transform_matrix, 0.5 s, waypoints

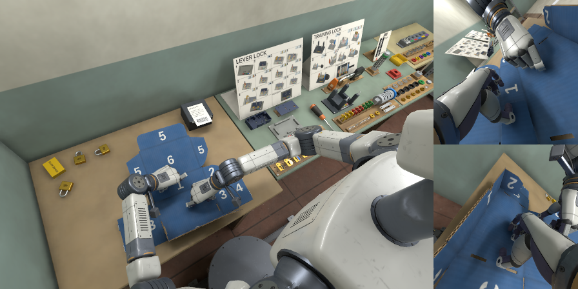R 388 65 -1, 0 0 -100, 35 94 0, 28, tips 16 17 106, 16 77 107, 6 44 74, -10 40 66, -21 39 59. L 510 106 32, 10 -23 -97, 18 96 -21, 28, tips 16 -17 107, 16 -77 108, 6 -44 74, -10 -40 66, -21 -39 60. Base. Camera 197 306 934, 32 -43 -84, -67 -73 12
right matrix: -0.935 0.354 -0.004 0.388 0.354 0.935 0.002 0.065 0.005 0.001 -1.000 -0.001; gripper: 0.028; thumb: 0.016 0.017 0.106; index: 0.016 0.077 0.107; middle: 0.006 0.044 0.074; ring: -0.010 0.040 0.066; little: -0.021 0.039 0.059
left matrix: -0.979 0.177 0.104 0.510 0.149 0.962 -0.228 0.106 -0.140 -0.208 -0.968 0.032; gripper: 0.028; thumb: 0.016 -0.017 0.107; index: 0.016 -0.077 0.108; middle: 0.006 -0.044 0.074; ring: -0.010 -0.040 0.066; little: -0.021 -0.039 0.060
base: 0.000 0.000 0.000

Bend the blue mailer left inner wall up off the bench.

right matrix: -0.937 0.350 -0.019 0.385 0.350 0.936 -0.033 0.061 0.006 -0.037 -0.999 -0.016; gripper: 0.034; thumb: 0.016 0.016 0.106; index: 0.015 0.084 0.112
left matrix: -0.982 0.173 0.078 0.499 0.142 0.942 -0.304 0.187 -0.126 -0.287 -0.949 0.076; thumb: 0.016 -0.017 0.106
